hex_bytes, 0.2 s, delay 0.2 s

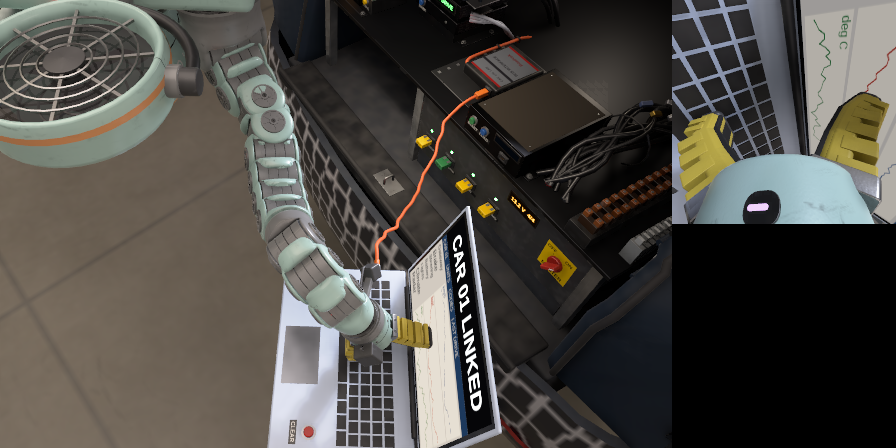R 93 821 331, 50 87 -2, 87 -50 -2, 86. Camera 866, 0 82 57, 100 0 0

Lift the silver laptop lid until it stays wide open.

8028028068417FF80A013
